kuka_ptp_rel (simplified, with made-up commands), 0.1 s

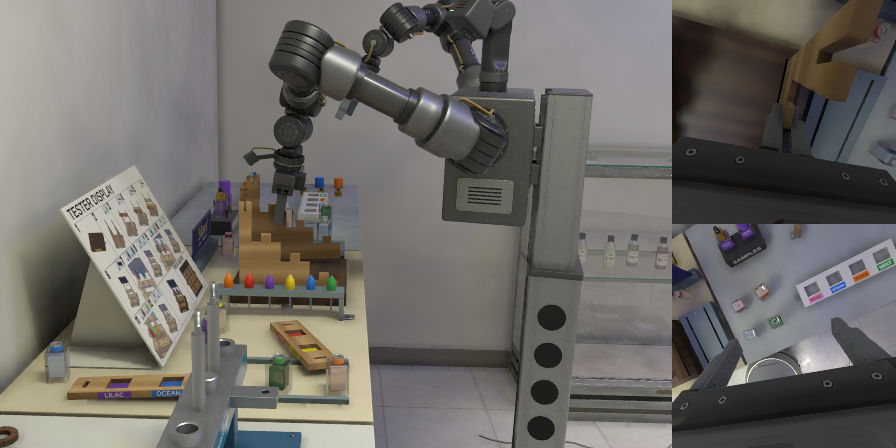R joints 155 42 -122 129 -69 20 -7, 458 -290 332, 42 0 -91, 0 -100 0, 110. L joints 120 25 -119 119 -61 6 14, 500 172 132, 18 -5 -98, 22 -97 9, 6. Torso joints 712. Base. Camera -14 1766 529, 23 -95 -24, -97 -24 2

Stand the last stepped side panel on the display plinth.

L: PTP_REL {A1 -0.06, A2 0.21, A3 -0.08, A4 0.07, A5 0.02, A6 -0.12, A7 -0.17}
L: GRIP(0.0)
